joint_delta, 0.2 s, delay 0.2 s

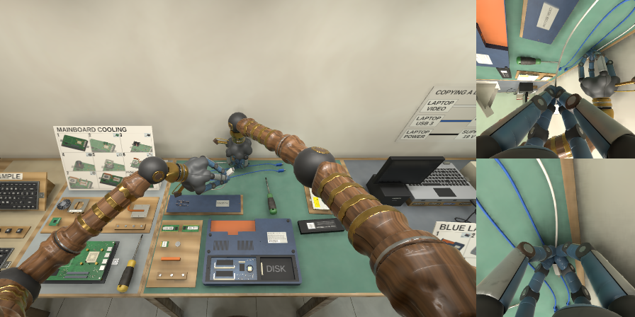R joints 0 66 -80 36 64 -72 94, 863 -4 20, 9 -2 -100, 54 -84 7, 1, tips 0 -11 177, 12 1 177, 1 9 175, -13 -2 177. L joints 70 46 -97 120 59 -55 -66, 642 59 189, 40 -68 -62, 48 73 -49, 0, tips 0 8 183, 11 0 184, 2 -10 184, -13 2 185. Torso joints 439. Base. Camera 117 2 863, 68 0 -73, 0 -100 0

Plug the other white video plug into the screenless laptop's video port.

R499498500498499506500499t500502499i495499497m499499500r506502497 Lt500484491i476500487m499524488r525498487 B500500500
